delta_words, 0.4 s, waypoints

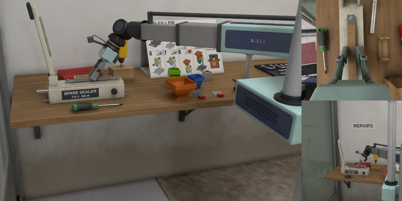R -226 439 1356, -54 82 -19, -33 0 95, 23. Base. Camera 1296, 1 37 93, 100 -3 0

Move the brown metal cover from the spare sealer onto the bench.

R up 25 close 6 B500500500
